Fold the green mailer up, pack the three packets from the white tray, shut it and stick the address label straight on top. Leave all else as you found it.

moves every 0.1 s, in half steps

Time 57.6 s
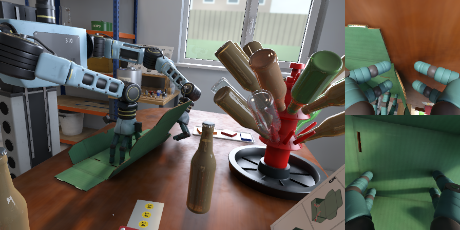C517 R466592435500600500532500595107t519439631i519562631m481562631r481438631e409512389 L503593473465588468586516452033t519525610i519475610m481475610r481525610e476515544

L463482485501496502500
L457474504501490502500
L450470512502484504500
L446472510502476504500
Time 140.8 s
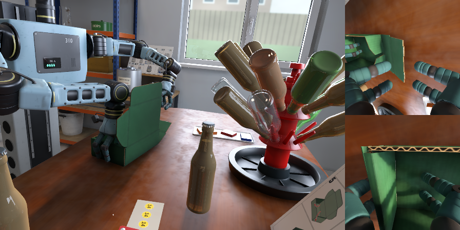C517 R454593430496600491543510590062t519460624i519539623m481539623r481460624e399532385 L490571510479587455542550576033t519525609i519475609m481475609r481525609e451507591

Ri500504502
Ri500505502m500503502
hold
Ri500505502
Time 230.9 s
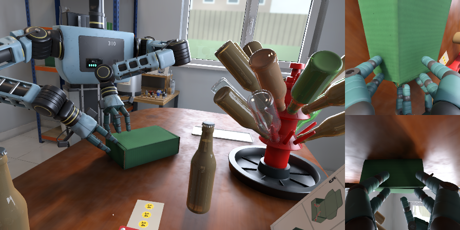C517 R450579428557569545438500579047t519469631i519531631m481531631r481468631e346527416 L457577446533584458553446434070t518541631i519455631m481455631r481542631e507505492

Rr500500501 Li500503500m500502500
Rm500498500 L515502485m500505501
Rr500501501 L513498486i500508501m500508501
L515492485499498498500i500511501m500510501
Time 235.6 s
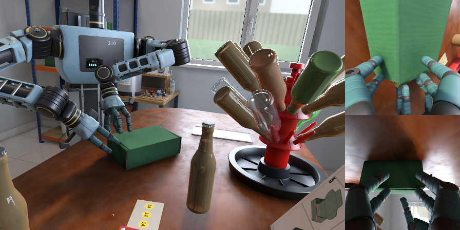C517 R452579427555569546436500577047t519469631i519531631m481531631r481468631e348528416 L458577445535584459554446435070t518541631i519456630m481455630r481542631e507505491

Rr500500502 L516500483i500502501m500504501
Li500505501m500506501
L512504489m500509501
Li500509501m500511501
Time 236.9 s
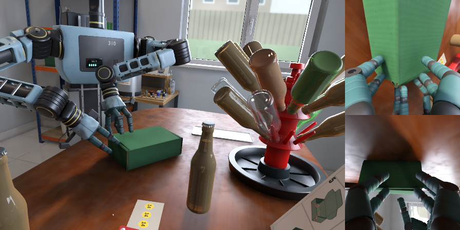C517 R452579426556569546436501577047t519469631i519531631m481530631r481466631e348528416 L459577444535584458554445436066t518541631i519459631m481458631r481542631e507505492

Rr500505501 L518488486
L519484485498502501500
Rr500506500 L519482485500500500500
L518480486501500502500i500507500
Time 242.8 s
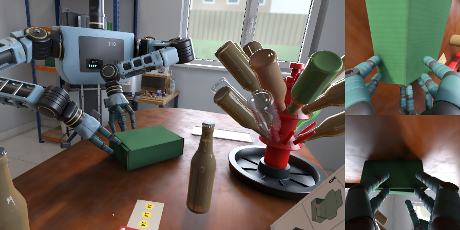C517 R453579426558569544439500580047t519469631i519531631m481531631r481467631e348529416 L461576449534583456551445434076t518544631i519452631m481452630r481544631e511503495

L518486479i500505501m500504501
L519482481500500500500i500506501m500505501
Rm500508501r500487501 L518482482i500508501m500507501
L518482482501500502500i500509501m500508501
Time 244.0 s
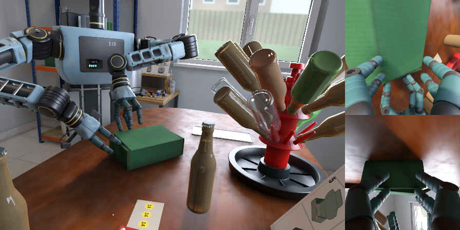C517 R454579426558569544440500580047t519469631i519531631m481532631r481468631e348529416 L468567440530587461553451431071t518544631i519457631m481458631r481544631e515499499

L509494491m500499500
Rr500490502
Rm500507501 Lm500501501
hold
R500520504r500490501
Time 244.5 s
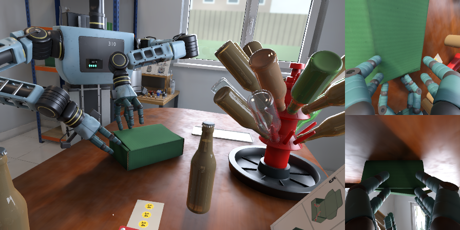C517 R454579426558569544440500580047t519469631i519531631m481532631r481468632e348529416 L468566439529588463554453430074t518544631i519454631m481455631r481544631e515499499

L501490502501500502500
L498466505504500503500
Rr500491501 L494442510507500505500e502470508
L490426512511500508500e500462509
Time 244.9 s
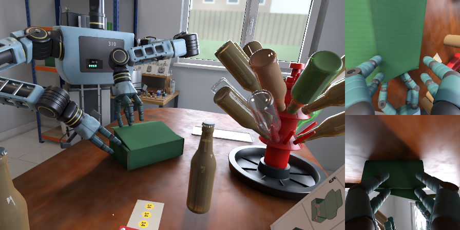C517 R454579426558569544440500580047t519469631i519531631m481532631r481468632e348529416 L468562440527589464554455429072t518544631i519456631m481456631r481544631e516497500

L488420515515500512500i500499500m500499500
L485420519523498518500
L482424525530500523500
Rr500492501 L475430533535500529500
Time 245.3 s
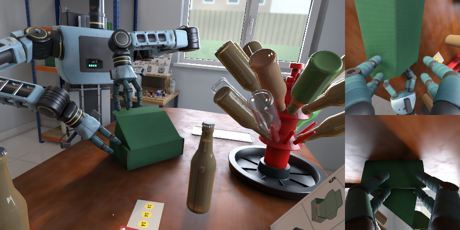C517 R454579426558569544440500580047t519469631i519531631m481532631r481468632e348528416 L465549443520595475558468425073t518544631i519455631m481456631r481544631e516491502

Rm500506501 L469438541539500532500
L464448548542500532500
L461458554542500532500
Rr500492500 L456468559540500529500
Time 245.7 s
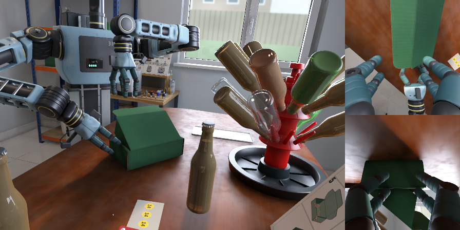C517 R454579426558569544440500580047t519469631i519531631m481532631r481468631e348528416 L460541450505600493561491421073t518544631i519455631m481455631r481544631e516491502

Rr500493500 L455476562537500528500
L452484563534500527500
L459490555530500523500
L472496537
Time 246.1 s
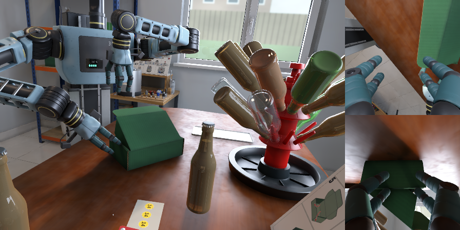C517 R454579426557569544439500579047t519469631i519531631m481532631r481468631e348529416 L452536461488598515560519422073t518544631i519455631m481455631r481544631e516493501

Rm500506501r500494501 L487498518
hold
hold
hold
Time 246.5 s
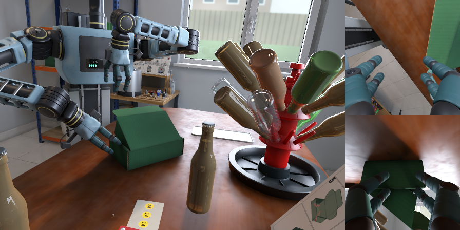C517 R454579426557569544439500579047t519469631i519531631m481532631r481468631e348529416 L450536463486597519559524423073t518544631i519455631m481455631r481544631e516494501

Rr500495502
hold
hold
Rm500505501 L501500502
Rr500495501
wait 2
L494520510497500499500
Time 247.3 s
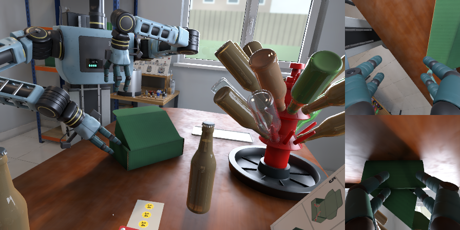C517 R454579426558569544440500580047t519469631i519531631m481532631r481468631e348528416 L450536463486597519559524423073t518544631i519455631m481455631r481544631e516494501

Rm500504501 L489542517494500497500
Rr500496501 L483558524493500495500
L485564523492500493500
L489566517493500495500
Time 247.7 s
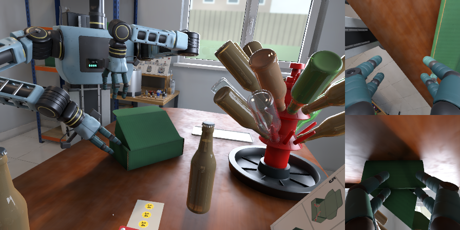C517 R454579426558569544440500580047t519469631i519531631m481532631r481468631e348528416 L447545467489598515560519422073t518544631i519455631m481455631r481544631e517496501

L496564509
L501558502
L505552497
Rm500503501 L509542491499500498500
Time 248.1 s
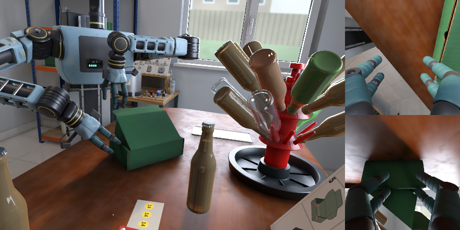C517 R454579426558569544439500580047t519469631i519531631m481532631r481468631e348528416 L447554467489598514560517422073t518544631i519455631m481455631r481544631e517500501

Rr500497501 L513534486496500497500
L513530486494500497500
L511530490493500495500
L507530492490500494500
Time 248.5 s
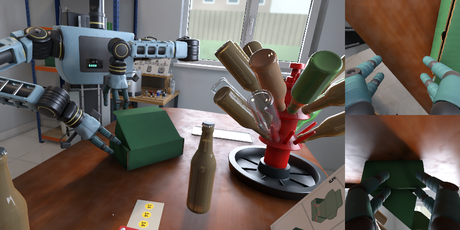C517 R454579426558569544440500580047t519469631i519531631m481532631r481468631e348528416 L449560465492599511561514422072t518544631i519455631m481455631r481544631e517502501

L508532494489500492500t500501501
Rm500503501 L509534491489500492500r500502501
Rm500503501r500498501 L511532490489500492500
L511532487492500493500t500503500r500503500
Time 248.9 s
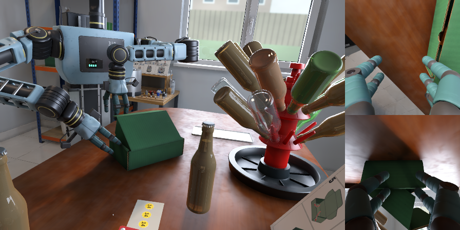C517 R453579426557569544439500580047t519469631i519531631m481531631r481468631e348529416 L450565464496600505561506421072t518543632i519455631m481455631r481543632e517503500

L514530484492500493500r500504500
Rr500499501 L516530483493500495500
Rm500503501 L517528480493500495500r500505500
L519524476494500497500t500504499r500505499
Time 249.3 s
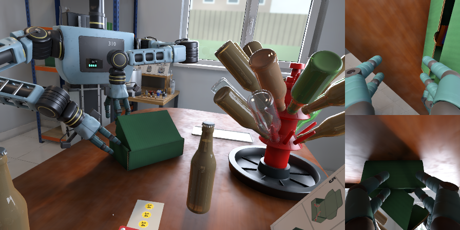C517 R453579426557569544439500580047t519469631i519531631m481531631r481468631e348529416 L452569461500600500561500421072t518544632i519455631m481455631r481544632e517504500

L521522476496500497500
Rr500500501 L522518473
L522516473499500498500
L524512472t501502500
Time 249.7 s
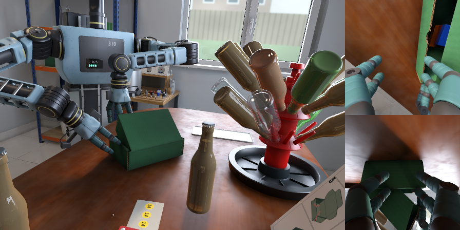C517 R454579426558569544440500580047t519469631i519531631m481532631r481468631e348529416 L455572457501600499561498421074t518546631i519455631m481455631r481546631e517505500

L524510472497500499500
Rm500502501r500500501 L522510473490500494500
L521514476482500487500
L519516476476500481500t500501500
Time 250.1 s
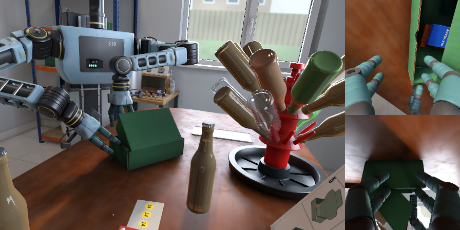C517 R454579426558569544440500580047t519469631i519531631m481532631r481468631e348528416 L458574452506600493560491421075t519546631i519455631m481455631r481546631e517505500

Rr500501501 L517518480474500480500r500502500
L512514485479500486500
L507508492t499500500r500501500
hold
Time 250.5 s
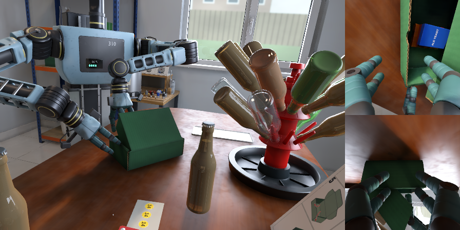C517 R454579426558569544440500580047t519469631i519531631m481532631r481468631e348528416 L460576450513597482559478423074t519546631i519455631m481455631r481546631e516504499

Rm500501501 L502502499499500498500
hold
Lr500501500
hold
Rr500502501 Lt500499500
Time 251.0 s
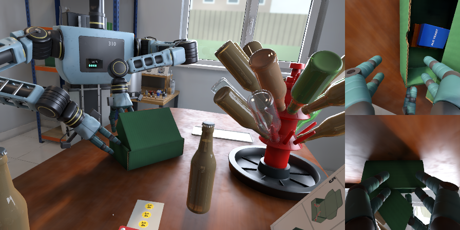C517 R454579426558569544440500580047t519469631i519531631m481532631r481468631e348528416 L460576450514597481559477423074t518546631i519455631m481455631r481546631e516504499

L496500509
Rm500500501 L483496524r500501500
L473494539r500501500
L464492548e495490494
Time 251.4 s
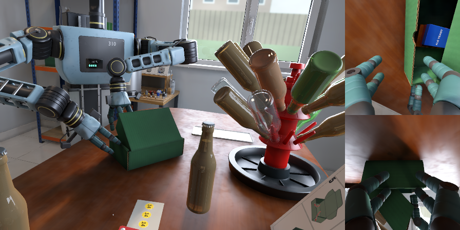C517 R454579426558569544440500580047t519469631i519531631m481532631r481468631e348528416 L457575454514597481559477423073t518545631i519455631m481455631r481545631e515504499

L461490550
L461488552
L461486552r500500501
Rm500499501 L461486552r500499500
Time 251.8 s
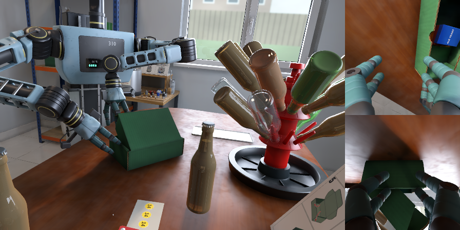C517 R454579426558569544440500580047t519469631i519531631m481532631r481468631e348528416 L451573462514597481559477423073t518545631i519455631m481455631r481546631e513502497

L467468544504500503500r500499500
L478436532506500503500
L497410506508500507500
Rr500502500 L518400479510500506500
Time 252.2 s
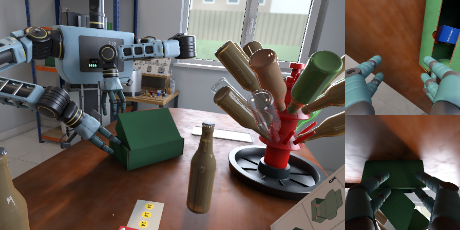C517 R454579426558569544440500580047t519469631i519531631m481532631r481468631e348528416 L447563466512598484560480422073t518545631i519455631m481455631r481545631e513499497

Rm500499500 L539410453511500508500
Rr500503500 L554428431511500508500
L566452418512500510500
Rm500498500 L571474411512500510500
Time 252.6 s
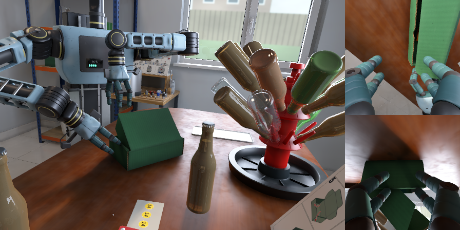C517 R454579426558569544440500580047t519469631i519531631m481532631r481468631e348528416 L455552455507599491560488421073t518545631i519455631m481455631r481545631e516496500

L570496414509500509500
L562514425508500507500
L546522445
L526518468
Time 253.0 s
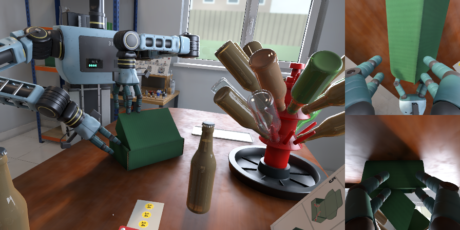C517 R454579426558569544440500580047t519469631i519531631m481532631r481468631e348528416 L464553444503600496561495421073t518545631i519455631m481455631r481545631e517499500

Rm500497501 L513510486500500500500
hold
hold
Rm500497501
Rr500504501 L502500499
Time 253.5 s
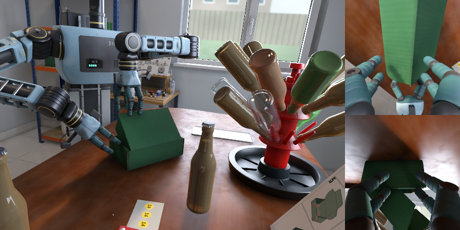C517 R454579426557569544439500580047t519469631i519531631m481532631r481468631e348528416 L465554443503600496561495421073t518545631i519455631m481455631r481545631e517499500

L511498487
L518500475
Rm500497500r500504500 L518508475
L512520485497500499500
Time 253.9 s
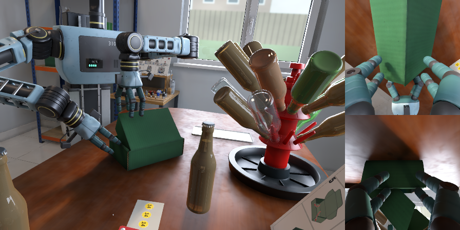C517 R454579426558569544440500580047t519469631i519531631m481532631r481468631e348528416 L467555440503600496561495421073t518545631i519455631m481455631r481545631e516499500

Rm500496500 L505528497495500496500
Rr500504500 L500534504492500493500
L498536505488500490500
L498536505486500489500
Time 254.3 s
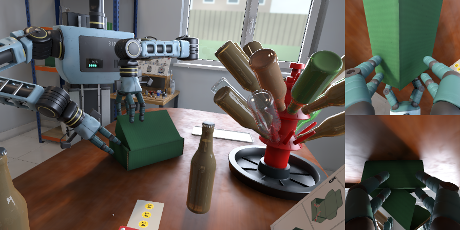C517 R454579426558569544439500580047t519469631i519531631m481532631r481468631e348528416 L467560440507599491560489421074t518545631i519455631m481454631r481545631e516501500

L502534499480500488500
Rr500505500 L504532495478500484500
L510526488477500482500
L511520487480500483500i500502500
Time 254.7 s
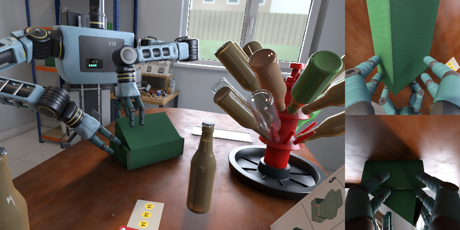C517 R454579426557569544439500580047t519469631i519531631m481532631r481468631e348528416 L468565439516597480559475423075t518545631i519453631m481453631r481545631e517502500

L510512488486500489500m500503500
Rm500495500
Li500503500
Rr500506500 Li500504500m500504500
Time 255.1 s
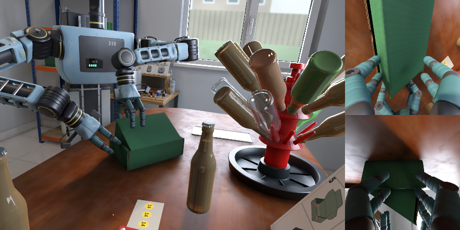C517 R454579426557569544439500580047t519469631i519531631m481532631r481468631e348528416 L469566438519595476558469424075t518545631i519454631m481454631r481545631e516502500

hold
hold
Lm500504500
L503506501501500502500
L503514501504500503500i500504500
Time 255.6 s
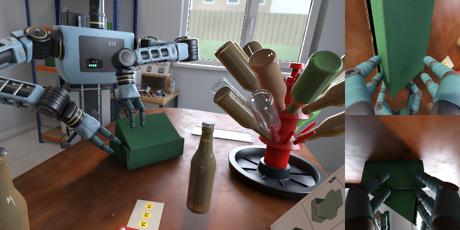C517 R454579426558569544440500580047t519469631i519531631m481532631r481468631e348528416 L469566438518595476558469424074t518545631i519455631m481455631r481545631e516502500

L502522504507500505500
Rr500507500 L502528504511498508500
L501532502513500511500
L503532501515500512500
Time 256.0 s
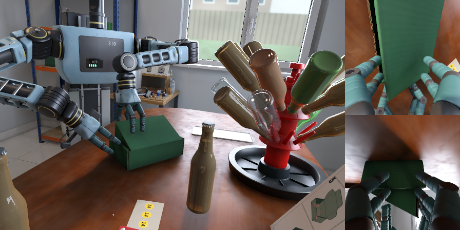C517 R454579426558569544440500580047t519469631i519531631m481532631r481468631e348528416 L469570438514597481559476423073t518545631i519456631m481455631r481545631e516504500

R499512503m500494500 L500528504515500512500
R496500502497500504500 L496522509516500514500i500502500
R488488499 L493516513518500513500
R475478495r500507500 L491514514519500515500
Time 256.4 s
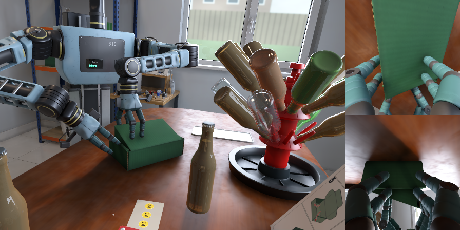C517 R453579426557570543440500580047t519469631i519531631m481528631r481473631e348528416 L468574439507599490560488421074t518546631i519456631m481456631r481546631e516507499

R461466491m500501500r500502500 L491512514519500515500
R456464489498498501500m500504500r500496500 L491512514519500515500
R460470489r500495500 L493510513516500514500i500500501
Li500499500m500499500r500498500
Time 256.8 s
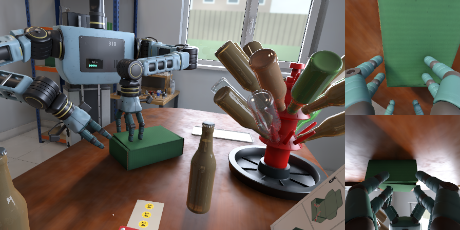C517 R446574424556571543439500579047t519469631i519531631m481530631r481471631e342524417 L467575441500600500561500421073t518546631i519457631m481458631r481547631e516509499

Lt501498500i500498500m500498500r500497500
Lt501497500
Rr500499500 Lr500496500
Lt500497501
Lt500497501r500496501
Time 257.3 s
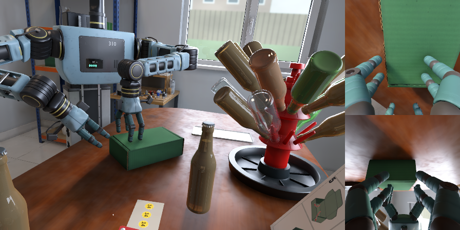C517 R445573423556571543439500579047t519469631i519531631m481531631r481469631e341523417 L467575441499600501561501421074t519546631i519455631m481456631r481545631e516510499

hold
Lr500500501
R498494501499500503500t500505500i500495500m500495500r500505500 L500498504t500493500i500506500m500506500r500493500
R492470497487502518500 L500476504t500488500i500512500m500512500r500489500
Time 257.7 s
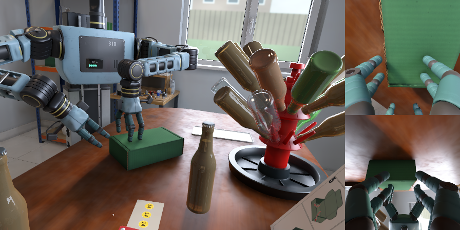C517 R445573423555571543439500579043t519471631i519530631m481529631r481471631e341523417 L467575441499600501561502421068t519542631i519457631m481458631r481542631e516510499

R484442490476506537500t500505500i500495500m500495500r500505500 L505448506503498501500i500512500m500512500
R479422486466508552500t500502500i500498500m500499500r500501500 L533432525500494500500t500488500i500512500m500512500r500489500
R477412482461510559500t500509498i500487497m500487497r500513497 L565432547499488498500t500488500i500512500m500512500r500488500
R478410480457510561500t500502500i500497500m500498500r500502500 L590438566499482498500t500488500i500512500m500512500r500488500
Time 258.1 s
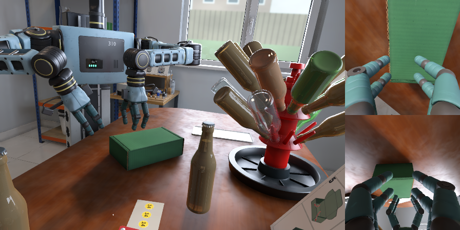C517 R441561420535590527442498582029t519477630i519522630m481522630r481478630e345518414 L473565445499600501564501423039t519527631i519471631m481472631r481529632e520506503

R479414482458510558500t500510498i500485496m500485496r500515496 L603442573499480498500t500487500i500512500m500512500r500487500e564464597
R484436486470508543500t500498501i500503501m500504501r500497501 L606442573499480498500t500494500i500511500m500507500r500494500
Rm500504501 L600444570499480498500t500494500i500505500m500505500r500494500
R495486498492502511500t500495501 L570460552t500498500i500501500m500501500r500498500
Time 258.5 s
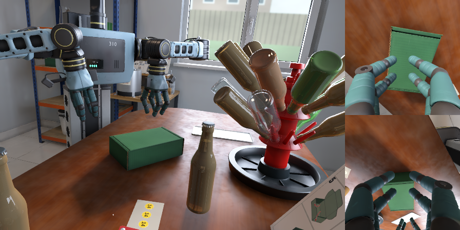C517 R439552418515598511446499584028t519478631i519521630m481522631r481479631e355514410 L489556456500600499572500431019t519518631i519482631m481481631r481519632e530501519

Rr500496501 L538478530t500487495i500517493m500518493r500480492
L514492513t500499500i500502500m500503500r500497500
hold
hold
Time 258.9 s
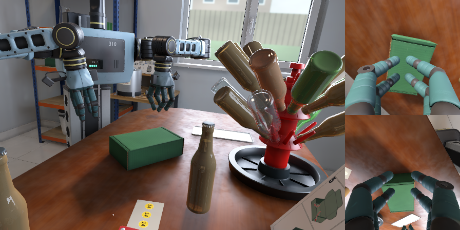C517 R438552417514598510446499584031t519476631i519523631m481524631r481477631e356514409 L492554458500600500573500432012t519515631i519486630m481486630r481513631e532500524

Lr500504501
hold
hold
L499498503
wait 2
B499496503
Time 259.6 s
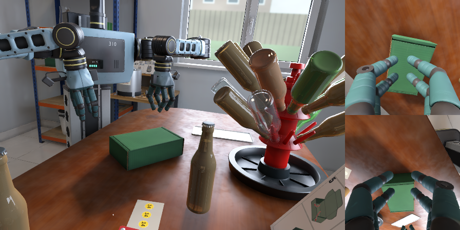C517 R438552418514598510446499584031t519476631i519523631m481524631r481477631e356514409 L492554459500600500573500432015t519516631i519484631m481484631r481516631e532499525

B498486513
B496472526
B494459539
R491500496 L489498497 B492448548
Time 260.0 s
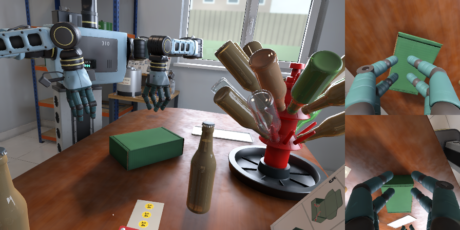C517 R437552414513599511439499579031t519476631i519523631m481524631r481477631e355514401 L487554460500600500579500439015t519516631i519484631m481484631r481516631e522499528

B491442554
B491441555
B492445553
B494452546
